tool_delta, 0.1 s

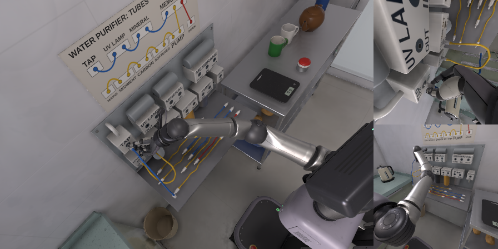R -293 647 315, -99 -6 -10, -5 100 -7, 2, tips 13 30 104, 13 51 106, 6 37 54, -8 36 48. Base. Camera 1786, -13 85 51, 99 15 0

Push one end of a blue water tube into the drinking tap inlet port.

R506497506500500500498t504529485i506470483m499500500r500500500 B500500500
